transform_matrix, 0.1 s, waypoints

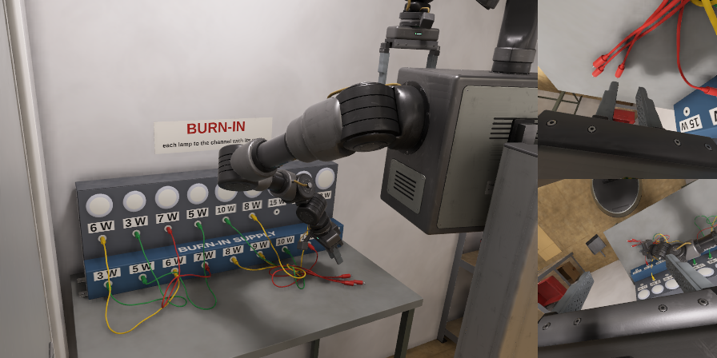R 313 49 634, 0 0 -100, 0 100 0, 110. L 475 101 74, 10 -49 -86, 98 20 0, 28. Base. Camera -603 600 712, 92 -23 -32, -23 -97 5
right matrix: -1.000 -0.001 0.000 0.313 -0.001 1.000 0.000 0.049 0.000 0.000 -1.000 0.634; gripper: 0.110
left matrix: -0.172 0.980 0.104 0.475 0.846 0.201 -0.494 0.101 -0.504 0.003 -0.863 0.074; gripper: 0.028
base: 0.000 0.000 0.000

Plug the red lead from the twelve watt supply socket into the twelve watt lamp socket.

right matrix: -1.000 -0.001 0.000 0.312 -0.001 1.000 0.001 0.049 0.000 0.001 -1.000 0.633
left matrix: -0.048 0.999 0.025 0.465 0.866 0.054 -0.497 0.096 -0.498 -0.002 -0.867 0.053
